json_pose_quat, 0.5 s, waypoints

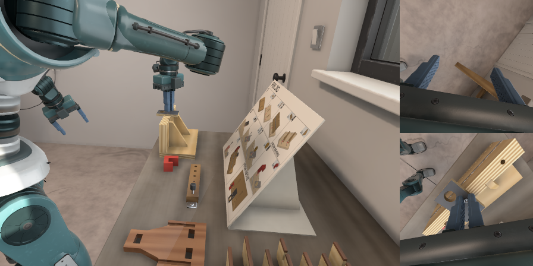R 487 -39 977, 0 -1 -100, 100 4 0, 8. L 299 316 861, 49 9 -87, 83 -36 43, 88. Base. Camera -146 -682 1240, 73 57 -37, 63 -78 5
{"right": {"position": [0.487, -0.039, 0.977], "rotation": [0.005, 0.694, 0.720, -0.003], "gripper": 0.008}, "left": {"position": [0.299, 0.316, 0.861], "rotation": [0.107, 0.789, 0.558, 0.234], "gripper": 0.088}, "base": [0.000, 0.000, 0.000]}

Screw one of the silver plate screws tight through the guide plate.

{"right": {"position": [0.487, -0.039, 0.978], "rotation": [0.005, 0.649, 0.760, -0.003], "gripper": 0.023}}
